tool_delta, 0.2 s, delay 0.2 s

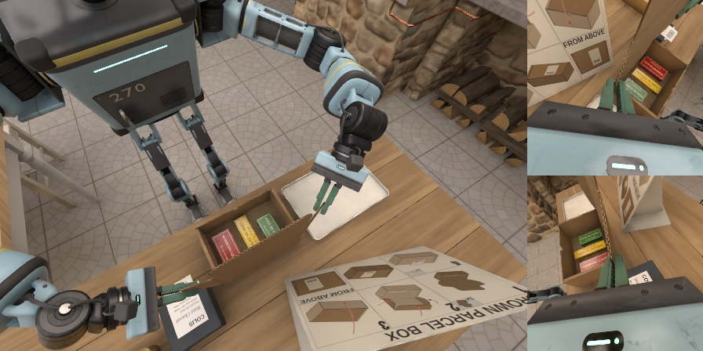R -165 563 33, 79 56 24, 29 1 -96, 3. L 124 528 205, -36 68 -64, -87 1 50, 8. Camera 1508, -2 88 48, 100 2 0

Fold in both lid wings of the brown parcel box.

R498493501500500499497 L495516500500500500493
